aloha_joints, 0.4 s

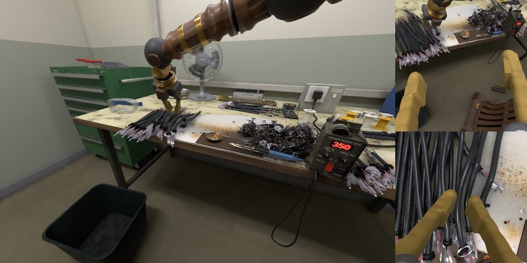R joints 96 11 63 58 78 64 100, 679 -148 843, 44 -22 -87, -68 -72 -15, 15. L joints 159 49 20 123 13 -27 116, 430 143 1073, 28 -83 -49, -80 -48 35, 100. Torso joints 331. Camera 172 -36 1004, 82 -35 -45, -39 -92 1
[2.768, 0.864, 0.348, 2.141, 0.230, -0.475, 2.023, 1.00, 1.674, 0.192, 1.105, 1.014, 1.355, 1.115, 1.752, 0.15, 0.331]

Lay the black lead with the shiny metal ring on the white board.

[2.766, 0.864, 0.349, 2.140, 0.230, -0.475, 2.022, 1.00, 1.624, 0.150, 1.094, 0.914, 1.350, 1.089, 1.694, 0.15, 0.331]
